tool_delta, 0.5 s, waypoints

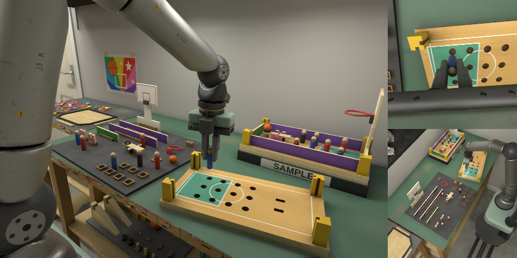R 46 279 580, 0 100 0, 92 0 -40, 15. Base. Camera 1221, 0 33 94, 100 -1 0

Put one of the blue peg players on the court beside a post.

R500500514499500497486
